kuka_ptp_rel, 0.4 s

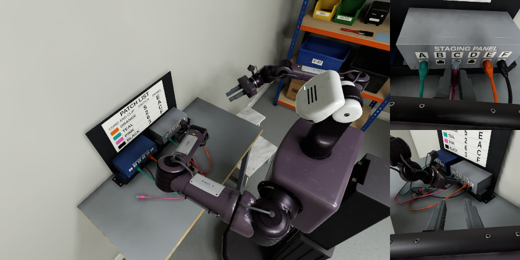R joints 107 103 -107 120 -31 32 -110, 480 -281 233, 53 75 -39, 82 -58 0, 30. L joints 92 11 -115 86 -38 -47 -33, 644 -39 64, 82 -11 -56, -13 -99 1, 13. Torso joints 728. Base. Camera 83 458 965, 43 -49 -76, -79 -61 -6

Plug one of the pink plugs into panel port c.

R: PTP_REL {A1 0.02, A2 0.03, A3 0.02, A4 0.06, A5 -0.02, A6 -0.03, A7 0.02}
L: PTP_REL {A1 -2.48, A2 -5.39, A3 11.59, A4 -11.54, A5 -19.16, A6 8.77, A7 5.58}
L: GRIP(0.3)
